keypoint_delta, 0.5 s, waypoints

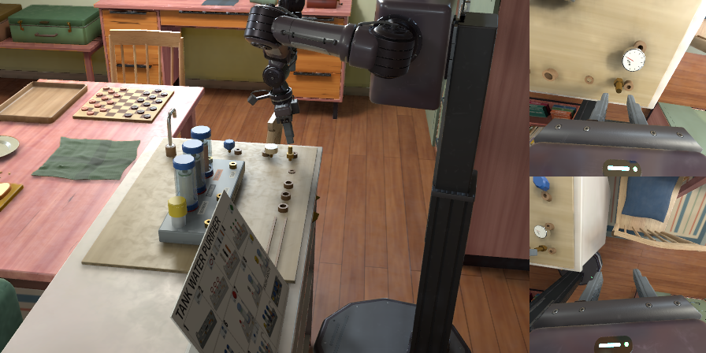R 85 695 2028, 0 100 0, -11 0 99, 55. L 74 829 1743, 21 98 -1, 6 0 100, 33. Base. Camera 922, 0 49 87, 100 0 0

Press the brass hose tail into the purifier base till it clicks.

R500500500 L502543500 B500500500
